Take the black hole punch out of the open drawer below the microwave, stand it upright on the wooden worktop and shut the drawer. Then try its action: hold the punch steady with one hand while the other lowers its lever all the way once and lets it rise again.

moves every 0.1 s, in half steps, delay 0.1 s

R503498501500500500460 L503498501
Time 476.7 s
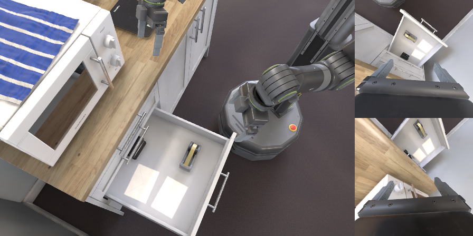C565 R477665391481590462548474416110e538645457 L544674329476597501506503400110e616651359

R501494494498506501460 L505488494497504502500
R498488487494514502460 L508474483493512507500
R497484478488522504500 L511456470489518512500
R494480470486528505500 L514444461486524515500
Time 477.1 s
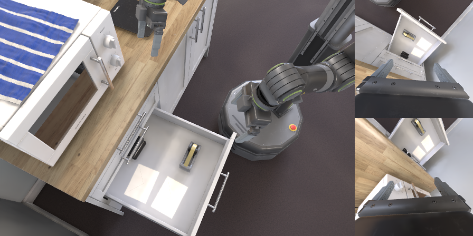C565 R476663388477588459539470413099e539645455 L545668325471596499498498400110e618652356

R493476468486532505460 L515436458483528517500
R492474467485534506460 L514434461483528517500
R490476468483534504464 L512434465483528517500
R491476470483532504500 L512432468483528517500
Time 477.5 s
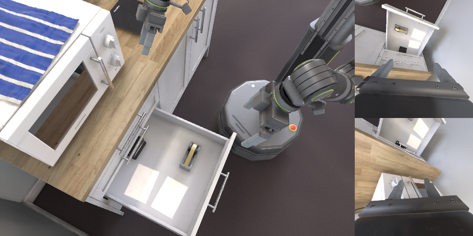C565 R474658381463582457518461410041e542646449 L547654316458591494478483404110e622650345

R492474471483532504500 L513430469481528515500
R492474474483534504500 L514430471480528514500
R492474474483534504500 L513430474480528514500
R492474474483532504500 L512428475480528514500
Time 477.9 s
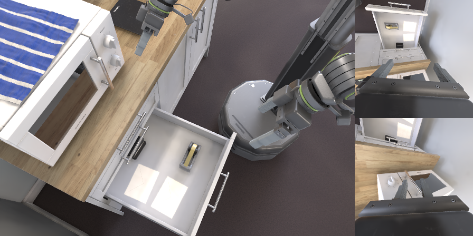C565 R471653375450576458496450414034e545646442 L550639310447584491460466415110e626646332

R493474476483532504500 L513428477480528514500
R494476477483532504500 L514428478480528514500
R494474477483532504500 L515426480480528514500
R494474477483532504500 L515426483480528514500
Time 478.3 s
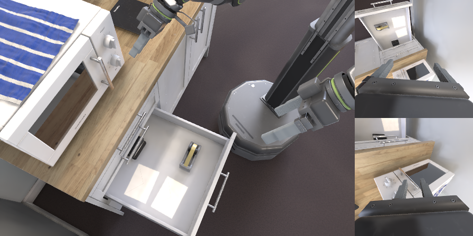C565 R469648369438569462478439424034e549645435 L552623304436577491448449431110e632638317

R494474480483532504500 L513432486482524512500
R494474480482532505500 L512444489485520510500
R496474481481532504500 L507464495492512506500
R496474481481532504500 L503484501497504502500
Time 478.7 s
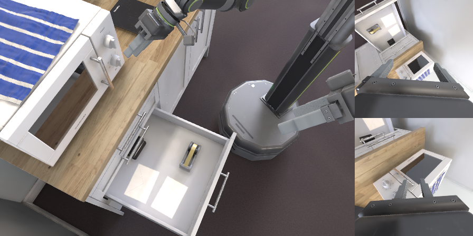C565 R468643364429563469464430438034e552644429 L555612301430571493443439445110e637631308

R496476483483532504500
R499476484483532504500
R500474483482532505500
R500474483482532505500
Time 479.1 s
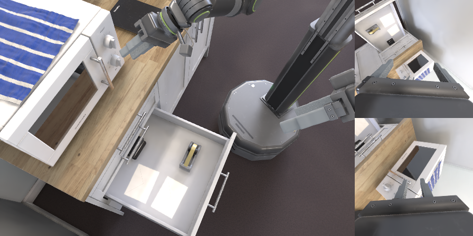C565 R467637359420557481453421461034e555639419 L555611301430571493443438446110e638630306

R503474483482532505500
R506474484480532506500
R509474484480530506500
R510474486480530506500
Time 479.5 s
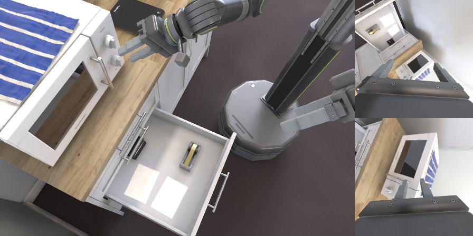C565 R468632354414551493450414485034e557633411 L555611301430571493443438446110e638630307

R513476486481530508500
R517474486481530508500
R518476488484528509500
R515480490486522507500
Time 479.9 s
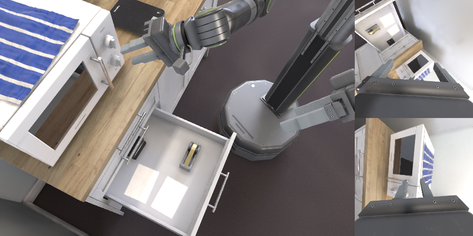C565 R471627350411546506455411508034e558627405 L555611301430571493443438446110e638630307

R509488496491514504500
R504494502497506502500
hold
hold
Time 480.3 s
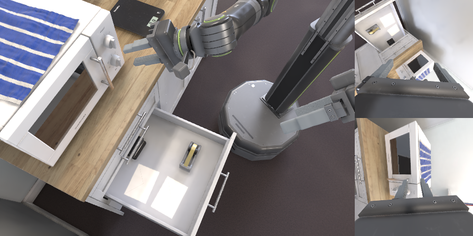C565 R472625349411544510458410515034e558625403 L555611301430571493443438446110e638630307

hold
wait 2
R503498508 L503498505
hold
hold
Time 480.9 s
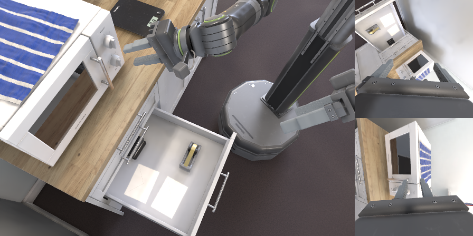C565 R472625349411544510458410514034e558625403 L555611301430571493443438446110e638630307

hold
hold
L501500504
R501504504e492500498 L501504504e498508501
R501514504e492510498 L501512504e497516499
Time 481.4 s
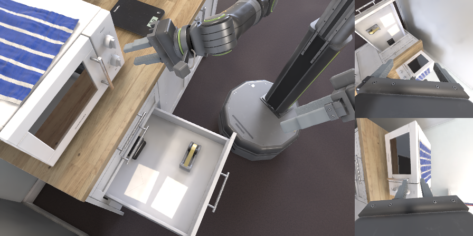C565 R472625350411544510458410514034e558626403 L555611301430571493443438446110e638630307

R501522504e493518497 L501522504e497524499
R501528504e493526497 L499528503e497530499
R502534503e493532497 L499534503e497538499
R502542503e494536499 L502540503e498544501
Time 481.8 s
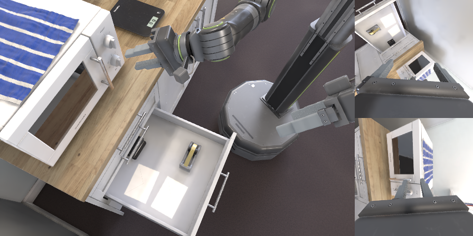C565 R472632350411544510458410514034e558633403 L555619301430571493443438446110e638637307

R501548504e494538499 L502546503e501548504
R501548504e496538501 L501548504e502548506
R501542504e494536499 L501542504e498544504
R502538503e493534497 L501538504e498542501
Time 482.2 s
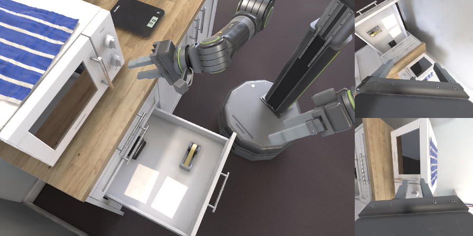C565 R472642350411544510458410514034e559640404 L555628301430571493443438446110e639645307

R502540503e493534497 L501538504e498542501
R501536504e493534497 L501536504e497540499
R501536504e493534497 L499536503e497540499
R501540504e494534499 L501538502e498542501
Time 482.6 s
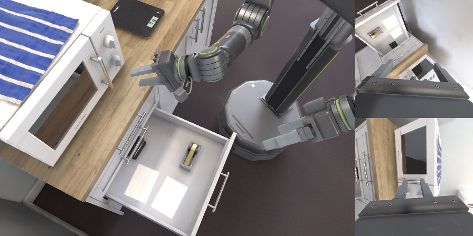C565 R472652350411544510458410514034e559651403 L555638301430571493443438446110e639656307

R502540503e494534499 L501538504e498540501
R502536503e493534497 L501536504e498540501
R501534504e493534497 L501534504e497538499
R501538504e494534499 L502538503e498540501
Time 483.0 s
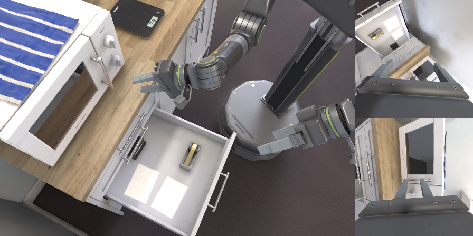C565 R472661350411544510458410514034e559660403 L555647302430571493443438446110e639665307

R501536504e493534497 L502536503e498538501
R502538503e494534499 L499538503e498540501
R502538503e494534499 L499538503e498540501
R501538504e494534499 L501536504e498540501
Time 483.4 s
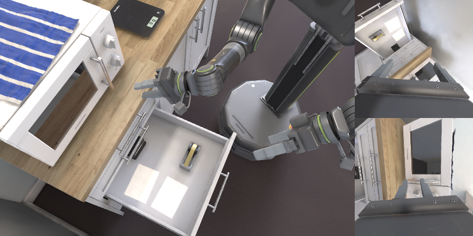C565 R472669350411544510458410514034e559666403 L555655301430571493443438446110e639671307

R501536504e493534497 L501534504e497538499
R501534504e493534497 L501534504e497538499
R502536503e493534497 L501538502e498540501
R502536503e493534497 L501538502e500540500
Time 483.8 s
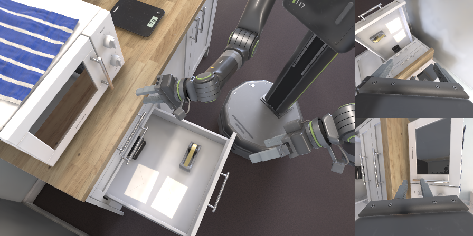C565 R472678350411544510458410514034e559677403 L555664302430571493443438446110e639682307

R502538503e494534499 L502538503e498540501
R501536504e493534497 L501534504e497538499
R501540504e494534499 L499538503e498540501
R499536503e493532497 L499536503e498538501
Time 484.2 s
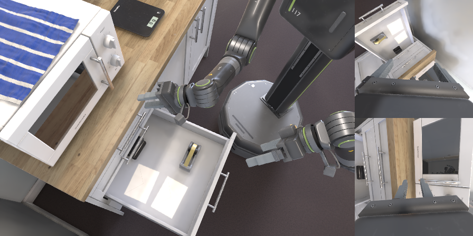C565 R472687350411544510458410514034e559686404 L555673301430571493443438446110e639691307

R499534503e493532497 L501534504e497538499
R502538503e494534499 L501536504e498540501
R502536503e494534499 L501536502e498538501
R502534503e494534499 L501536502e498538501
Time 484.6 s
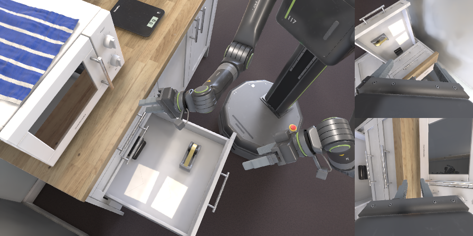C565 R472694350411544510458410514034e559692403 L555680302430571493443438446110e639697307

R501536504e494534499 L501536504e498540501
R501538504e494534499 L501536504e498540501
R499534503e493532497 L499532503e497536499
R501526502e492530496 L501524502e494532495
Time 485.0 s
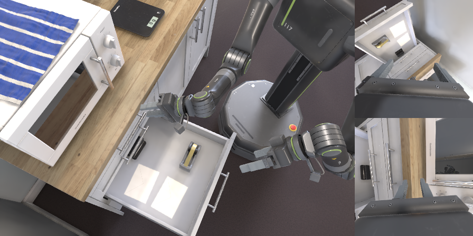C565 R472704350411544510458410514034e558703403 L555690302430571493443438446110e639708307

R502516503e492522496 L502518503e494524495
R501508504e493512497 L501510504e497514499
R501502504
hold
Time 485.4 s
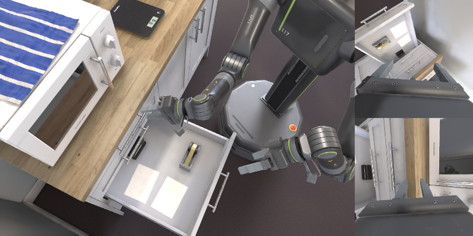C565 R472706350411544510458410514034e558707403 L555692302430571493443438446110e638711306

hold
L501500502
R501500502
L501500502
R502502503 L501504502
R501510504e494508499 L501510504e500514500
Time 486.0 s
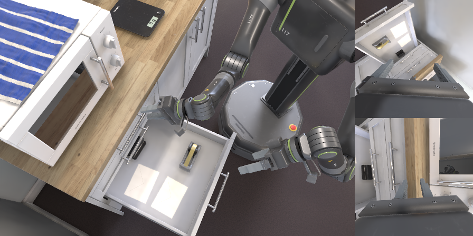C565 R472706350411544510458410514034e558707403 L555692301430571493443438446110e638711307

R499520503e494518499 L501518504e497522499
R499526503e493524497 L499526503e497528499
R501530502e494530499 L501532502e498534501
R502538503e494536499 L502538503e500540500
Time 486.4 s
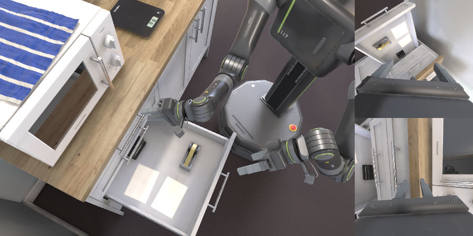C565 R472712350411544510458410514034e558713403 L555698302430571493443438446110e638717307

R502544503e496540501 L499544503e501546504
R501552504e497540502 L499550503e503550508
R499546503e496538501 L499544503e502546506
R499538503e494536499 L502536503e498540501
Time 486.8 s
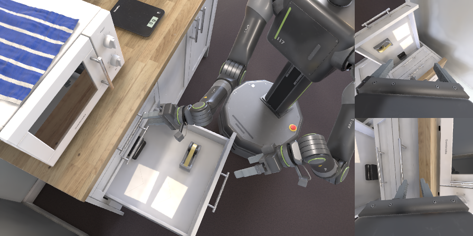C565 R472722350411544510458410514034e559722403 L555708302430571493443438446110e639727308

R502534503e494534499 L501534502e497538499
R502538503e494536499 L499538503e498540501
R502540503e494536499 L499540503e499542503
R499538503e494534499 L499536503e498540501
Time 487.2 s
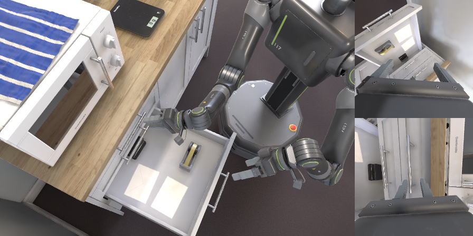C565 R472731350411544510458410514034e559731403 L555717302430571493443438446110e639736308

R499534503e494534499 L501534502e499538498
R502538503e494536499 L502538503e500542500
R502538503e496536498 L502538503e498542501
R501538502e494536499 L499536503e498540501
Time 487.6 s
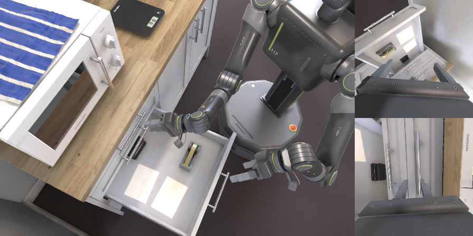C565 R473740350411544510458410514034e559740403 L555726302430571493443438446110e639745307

R499538503e494536499 L499538503e498542501
R499540503e494536499 L499538503e498542501
R501538504e494536499 L501536502e500540500
R502536503e496536498 L501536502e500540500
